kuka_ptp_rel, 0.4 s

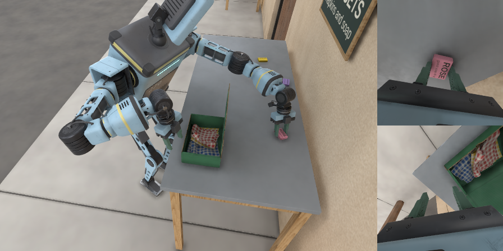R joints 120 69 -74 128 95 -94 60, 423 -287 204, 17 9 -98, -1 100 9, 60. L joints 107 16 -82 35 85 -69 -19, 732 204 18, 22 -16 -96, 61 79 0, 41. Torso joints 388. Base. Camera 861 -796 973, -41 57 -71, 81 58 0

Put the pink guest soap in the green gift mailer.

L: PTP_REL {A1 3.07, A2 5.06, A3 -3.10, A4 9.26, A5 1.97, A6 -2.06, A7 4.79}
L: GRIP(39.1)
